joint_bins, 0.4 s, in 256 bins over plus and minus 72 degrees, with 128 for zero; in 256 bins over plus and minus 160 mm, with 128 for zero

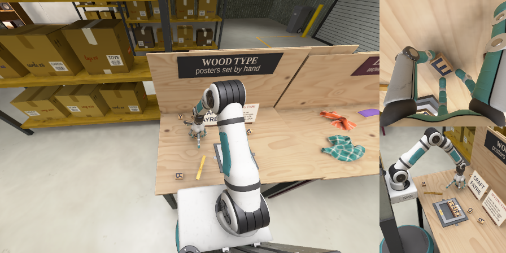R joints -5 44 100 0 35 82, 600 52 26, 0 0 -100, 24 -97 0, 61, tips 0 -39 147, 112 -36 129, 23 31 146, -23 31 147, -113 -37 129. Torso joints 743. Base. Camera 20 179 835, 64 -7 -77, -11 -99 0

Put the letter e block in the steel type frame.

128 128 128 128 128 128 71 128 134 128 128 128 128 124 123 128 132 122 128 128 128 128 128 128 128 128
